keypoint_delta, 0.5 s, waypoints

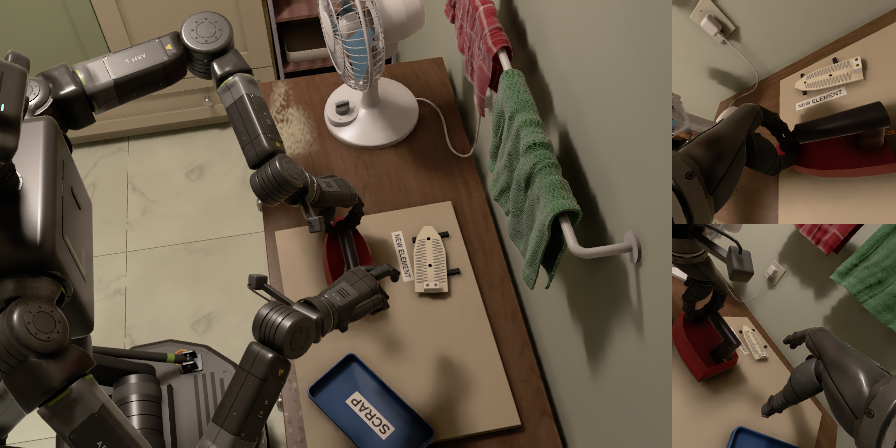R -25 1181 676, 29 92 25, 69 -38 61, 96, tips 15 -12 123, 24 105 124, 6 106 125, -10 40 66, -22 39 60. L -71 1266 891, 0 100 -1, -87 0 -50, 21, tips 15 -29 124, 23 -65 125, 7 -65 125, -10 -41 59, -21 -40 54. Camera 1343, -5 82 58, 100 6 0

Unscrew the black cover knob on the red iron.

R500500500500500500500500500t500500500i499500500m500500500r500500500l500500500 L499499499519501504484500502t500496499i499503499m500503499r499499499l500499499
